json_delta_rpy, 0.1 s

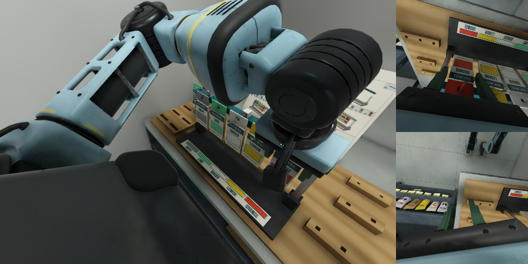R 392 -163 1069, 0 0 -100, -34 94 0, 32. L 437 108 1039, 38 0 -92, 0 100 0, 63. Base. Head 51 41. Camera 174 66 1297, 47 58 -66, 78 -63 0

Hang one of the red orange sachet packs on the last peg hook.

{"left": {"grip": 0.62}}
